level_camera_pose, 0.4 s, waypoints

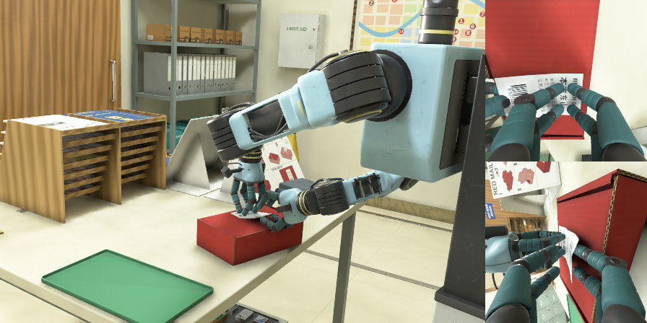R 86 413 1173, -58 42 69, 27 91 -32, 20, tips 18 -18 131, 19 18 130, -19 18 131, -19 -17 131. L 34 428 1235, -1 100 1, -64 -1 77, 4, tips 19 9 131, 19 -11 131, -19 -11 131, -19 9 131. Base. Camera 516, 1 23 97, 100 -5 0
R521603543442542569527591468020t500500500i500500500m500500500r500500500 L508607559499600501436499577004t500500500i500500500m500500500r500500500 B500500500

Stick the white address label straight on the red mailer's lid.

R525602540442542570527591468037t500496500i500514501m500505500r500495500 L508610558500600500436500577011t500507502i500499500r500506502
